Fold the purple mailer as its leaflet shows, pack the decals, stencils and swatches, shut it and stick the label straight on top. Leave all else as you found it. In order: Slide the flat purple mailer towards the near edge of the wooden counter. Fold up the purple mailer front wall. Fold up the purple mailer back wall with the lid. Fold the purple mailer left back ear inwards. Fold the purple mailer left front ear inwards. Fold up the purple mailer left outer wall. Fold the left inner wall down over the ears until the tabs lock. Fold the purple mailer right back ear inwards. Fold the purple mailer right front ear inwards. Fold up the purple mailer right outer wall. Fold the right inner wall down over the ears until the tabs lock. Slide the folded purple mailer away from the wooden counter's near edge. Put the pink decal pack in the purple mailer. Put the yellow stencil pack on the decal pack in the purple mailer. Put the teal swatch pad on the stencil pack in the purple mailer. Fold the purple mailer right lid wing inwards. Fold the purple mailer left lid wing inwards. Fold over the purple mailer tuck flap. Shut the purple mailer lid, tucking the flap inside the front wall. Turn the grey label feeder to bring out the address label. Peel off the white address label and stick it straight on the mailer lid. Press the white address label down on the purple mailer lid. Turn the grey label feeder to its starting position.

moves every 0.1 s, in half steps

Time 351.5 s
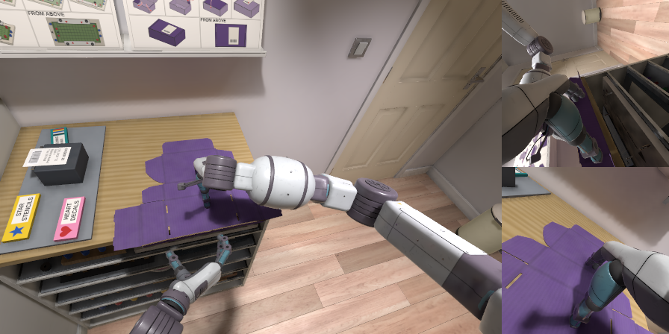C548 R483681384498600503472496596118t520489653i530626655m505629655e607643354 L487679327471538588405500469119t521514652i530370653m506370654e434642168

R504446507503502501500t501525505i500482502m500488501e503472514 L497418504496496496500t500510494i500490494m500490494
R516426514498512505500t501527503i500486499m500490500e504470513 L490422516482492487500t499512493i500491494m500490494
R532430520488524508500t501519502i500490499m500493500e512480510 L481444534470486475500t500508495i500491494
R553450534478542513500t500481496i501519497m500501499e519496506 L473470554456482466500i500496497
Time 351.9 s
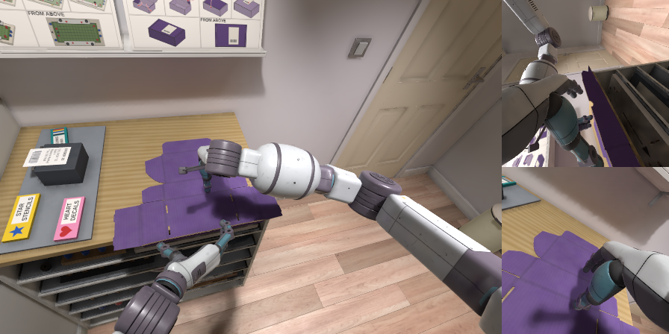C548 R487668387495600500481499598069t522518657i529602657m506614655e608638357 L485663330470551581407505463119t521527645i530358647m506357647e431637175

R567462545472554516500t500478496i501518498m500500499e526504503 L466484566448478459500m500499499
R573466548468560516500t500486496i500509497m500496499e528508502 L462488572446476455500t500499500
R576464545468560516500t500502498i500495499m500491500e525508501 L462490571447476457500t500499500
R579466541468560516500t500508499i500492499m500490500e531502504 L462492566445476458500
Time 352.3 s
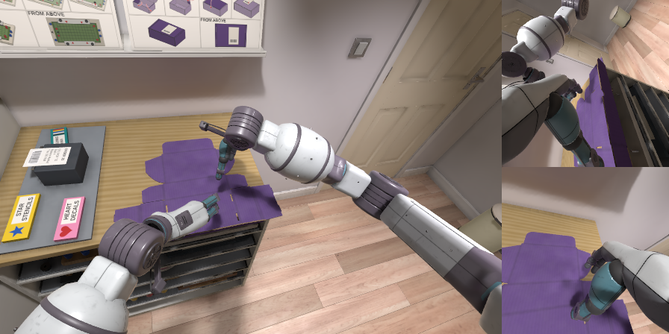C548 R499660394481597485517518597095t522499654i530617655m506612654e615639357 L478662342479582553417514446119t521527644i530357646m506357646e429638199

R578464544468562516500t500509500i500491500m500489501e546476515 L462492566445476458500
R559474533475548513500t500510500i500490500m500495500e543466519 L473498549461482470500
R529488517t500511500i500489500m500495500 L488502521483492488500
R507500501497504499500t500504500i500497500m500498500
